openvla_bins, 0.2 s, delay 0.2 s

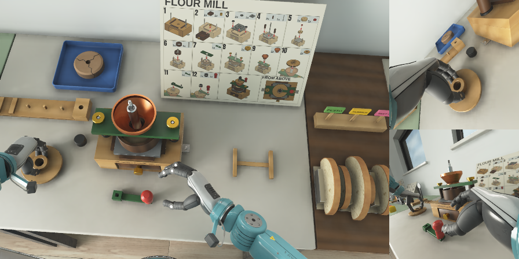R -70 146 854, -88 12 46, -10 -99 8, 54, tips 15 12 124, 24 81 125, 7 82 125. L -420 86 931, -2 41 91, -6 91 -41, 34, tips 15 -21 124, 24 -71 125, 6 -68 125. Base. Camera 918, 2 -42 -91

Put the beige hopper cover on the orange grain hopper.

128 134 132 122 126 133 143 128 128 128 128 128 128 128 128 128 128 128 128 128 128 128 49 128 128 128 128 128 128 128 128 128 128 128 128
